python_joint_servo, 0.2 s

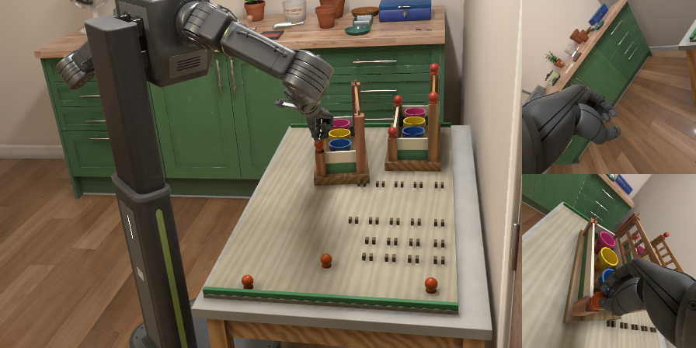R joints 45 68 -89 125 16 -45 63, 390 -202 166, 1 1 -100, 93 38 1, 6, tips 13 29 104, 20 49 105, 5 46 103, -8 34 56, -18 33 51. L joints -52 26 53 132 45 -65 12, 240 496 248, -1 3 -100, -90 -43 -1, 16, tips 12 -25 105, 20 -53 106, 5 -54 105, -8 -34 56, -18 -33 50. Torso joints 865. Base. Camera -662 -1671 910, 45 79 -43, 84 -54 -10
right.servo_j([0.786, 1.183, -1.546, 2.189, 0.271, -0.784, 1.102])
right.gripper.move(0.006)
right.move_thumb(0.013, 0.029, 0.104)
right.move_index(0.020, 0.049, 0.105)
right.move_middle(0.005, 0.046, 0.103)
right.move_ring(-0.008, 0.034, 0.056)
right.move_little(-0.018, 0.033, 0.051)
left.servo_j([-0.899, 0.457, 0.930, 2.306, 0.779, -1.129, 0.211])
left.gripper.move(0.016)
left.move_thumb(0.012, -0.025, 0.105)
left.move_index(0.020, -0.053, 0.106)
left.move_middle(0.005, -0.054, 0.105)
left.move_ring(-0.008, -0.034, 0.056)
left.move_little(-0.018, -0.033, 0.050)
torso.move(0.865)
base.move(0.000, 0.000, 0.000)

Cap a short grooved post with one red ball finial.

right.servo_j([0.771, 1.170, -1.549, 2.160, 0.255, -0.768, 1.108])
right.gripper.move(0.007)
right.move_middle(0.005, 0.050, 0.106)
right.move_ring(-0.008, 0.034, 0.055)
left.servo_j([-0.899, 0.458, 0.931, 2.307, 0.779, -1.131, 0.213])
left.gripper.move(0.015)
left.move_middle(0.004, -0.054, 0.105)
left.move_ring(-0.008, -0.034, 0.055)
